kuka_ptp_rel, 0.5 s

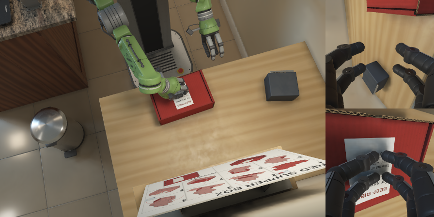R joints -10 -1 79 20 66 -116 -45, 536 1 98, -5 46 -88, -9 88 47, 2, tips 19 -8 146, 18 11 147, -18 10 147, -18 -8 146. L joints -6 -67 70 108 14 -72 27, 459 180 172, 77 1 -64, -64 0 -77, 44, tips 18 30 146, 18 -30 146, -18 -30 147, -18 29 146. Torso joints 761. Base. Camera 948 -125 1253, -30 2 -95, 31 95 -8

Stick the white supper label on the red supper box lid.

R: PTP_REL {A1 1.60, A2 -0.63, A3 6.82, A4 -1.94, A5 4.02, A6 -6.63, A7 4.27}
R: GRIP(44.8)
R: SET_thumb({thumb_x -0.2, thumb_y -21.2, thumb_z -2.3})
R: SET_index({index_x 0.0, index_y 12.3, index_z 0.0})
R: SET_middle({middle_x 0.0, middle_y 12.4, middle_z 0.1})
R: SET_ring({ring_x 0.0, ring_y -21.1, ring_z -2.4})
L: PTP_REL {A1 -0.22, A2 -0.30, A3 -0.12, A4 0.38, A5 -0.26, A6 0.11, A7 0.19}
L: GRIP(44.0)
